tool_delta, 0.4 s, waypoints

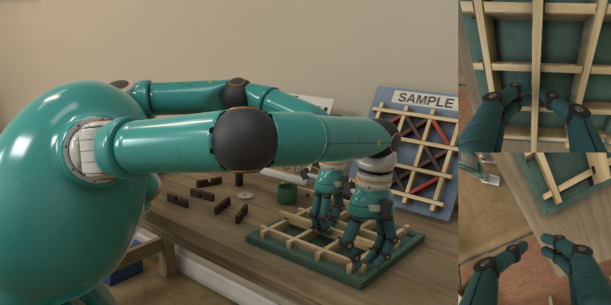R 260 446 817, -1 100 0, 93 1 38, 20, tips 0 -19 145, 12 18 147, -12 18 146. L 235 488 1049, -1 100 -3, 71 3 71, 6, tips 0 13 145, 12 -10 146, -12 -9 146. Base. Camera 1320, 0 28 96, 100 0 0

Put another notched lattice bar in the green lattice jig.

R501500500500500500499t500500500i500500500m500500500 L500501517501500499494t500477489i500519490m500523487 B500500500
